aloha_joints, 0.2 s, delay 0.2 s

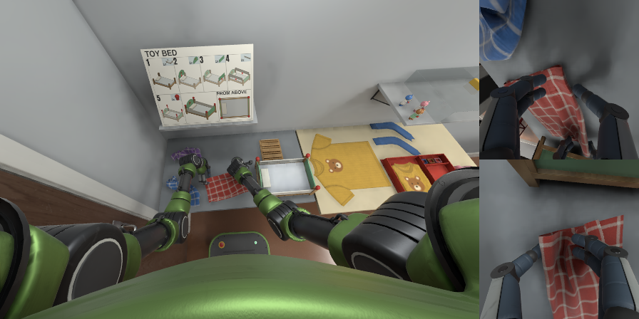R joints -30 12 59 -32 -40 -146, 522 -40 29, 1 -20 -98, -98 -19 3, 39, tips 0 -29 146, 12 27 146, -12 28 146. L joints 0 9 64 20 -51 162, 498 168 30, -29 -15 -95, 94 -25 -24, 40, tips 0 30 145, 12 -28 147, -12 -28 146. Torso joints 777. Base. Camera 98 -3 1004, 47 -3 -88, -6 -100 0
[-0.006, 0.161, 1.114, 0.358, -0.895, 2.819, 0.32, 0.000, 0.030, 0.145, 0.012, -0.028, 0.147, -0.012, -0.028, 0.146, -0.518, 0.210, 1.023, -0.556, -0.701, -2.555, 0.31, 0.000, -0.029, 0.146, 0.012, 0.027, 0.146, -0.012, 0.028, 0.146, 0.777, 0.000, 0.000, 0.000]

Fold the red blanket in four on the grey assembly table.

[0.006, 0.154, 1.122, 0.387, -0.817, 2.786, 0.32, 0.000, 0.029, 0.145, 0.012, -0.028, 0.147, -0.012, -0.028, 0.147, -0.505, 0.271, 0.946, -0.559, -0.681, -2.556, 0.32, 0.000, -0.029, 0.145, 0.012, 0.028, 0.146, -0.012, 0.028, 0.146, 0.777, 0.000, 0.000, 0.000]
